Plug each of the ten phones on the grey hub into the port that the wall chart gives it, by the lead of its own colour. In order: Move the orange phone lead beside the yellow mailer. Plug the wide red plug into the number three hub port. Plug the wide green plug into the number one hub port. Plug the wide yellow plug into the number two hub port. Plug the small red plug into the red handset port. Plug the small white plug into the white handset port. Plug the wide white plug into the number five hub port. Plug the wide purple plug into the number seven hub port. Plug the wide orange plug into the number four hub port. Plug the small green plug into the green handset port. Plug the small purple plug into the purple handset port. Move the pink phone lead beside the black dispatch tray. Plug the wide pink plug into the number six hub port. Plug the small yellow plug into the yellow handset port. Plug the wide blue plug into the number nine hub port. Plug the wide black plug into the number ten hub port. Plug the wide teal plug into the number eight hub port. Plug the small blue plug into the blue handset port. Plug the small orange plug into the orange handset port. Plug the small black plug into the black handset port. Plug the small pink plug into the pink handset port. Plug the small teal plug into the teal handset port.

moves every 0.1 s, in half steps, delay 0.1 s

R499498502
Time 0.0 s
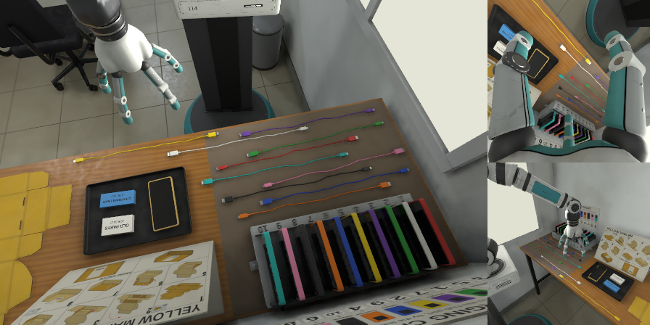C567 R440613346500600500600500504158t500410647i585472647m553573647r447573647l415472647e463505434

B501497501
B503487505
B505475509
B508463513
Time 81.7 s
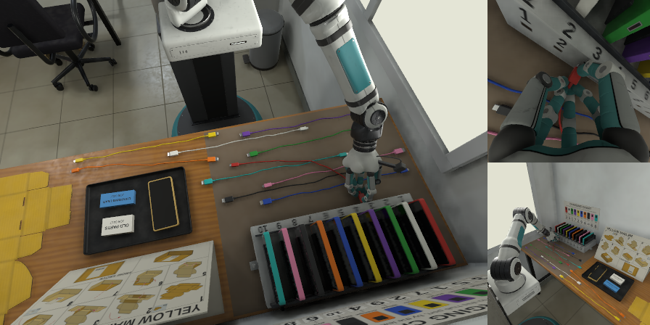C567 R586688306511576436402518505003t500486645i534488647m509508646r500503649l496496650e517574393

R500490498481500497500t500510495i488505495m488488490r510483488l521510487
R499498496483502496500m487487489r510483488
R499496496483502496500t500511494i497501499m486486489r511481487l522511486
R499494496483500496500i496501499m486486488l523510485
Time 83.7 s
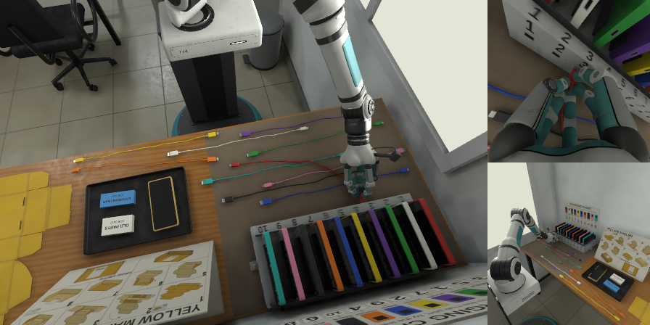C567 R586686306514561422403524501007t500491649i523493647m510513649r499508650l493499651e519575395

Rt500509498i495502500
Ri496501500
Ri496501500
R498492490t500506498i495502500
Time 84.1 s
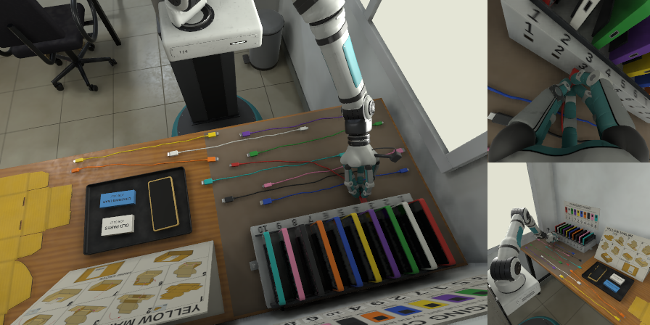C567 R587686305515561422403524500005t500494650i517494647m510514649r499509651l491501651e519575395

R500490490i495502500l506498498
R499490488i495502500
R499492486t500513493i490503494m491488492r507484492l517501492
R500492484t500521488i480506486m484479484r514473483l530505483
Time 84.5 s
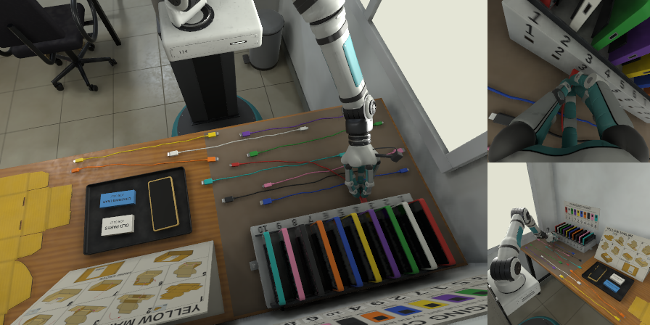C567 R587686305514561422403524500005t500495650i515496648m510514649r499509651l491502651e519575395

R500494482t500529481i471509477m479471475r520465472l540507472
Rt500528482r520465472
Ri472508479
R500496482
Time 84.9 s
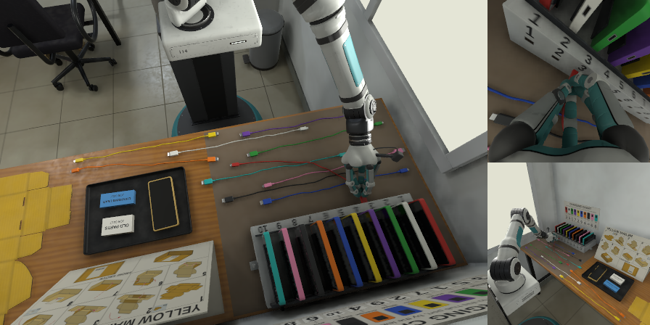C567 R587685305514561422403524500002t500496649i514496646m509512648r500508650l493502650e519575395

hold
R498496482i473508479m480474476r519467473l537507473
R498496490t500515490i483505487m487483485r511479485l524503485
R496498499t500494498i504498497m501503496r496500496l498495496
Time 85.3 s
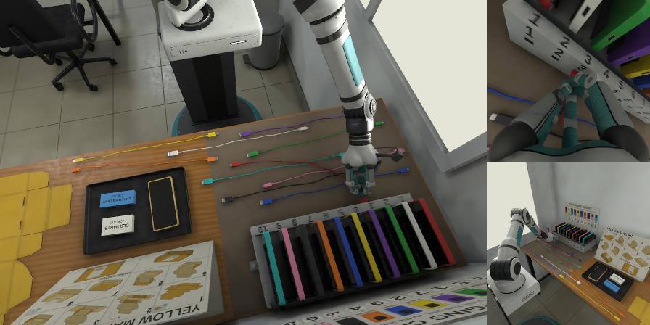C567 R587685305514560422403524501002t500495649i514496646m510511647r500508650l492502650e519575395

R494498501t500473498i520493501m511517499r481520498l475488497
R495498503t500469498i524492502m512519500r478524498l472487497
R497494505t500470498i520494503r479523499l474489499
R498494509i509497501r489512499l486495499
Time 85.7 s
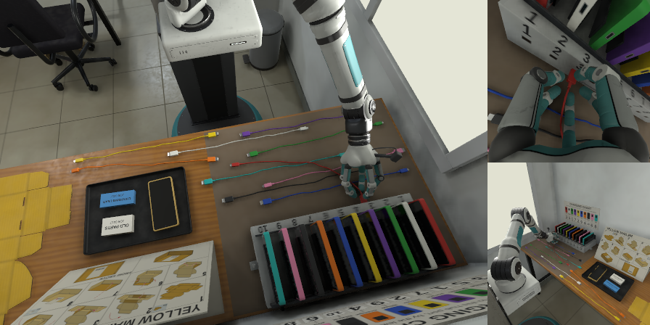C567 R586685305514560421403524501050t500467647i533489646m520527646r482527648l469490647e518574395

R497490513t500495499r496504499l495498499
R494484518t500500501
R491474523t500502501
R492466527
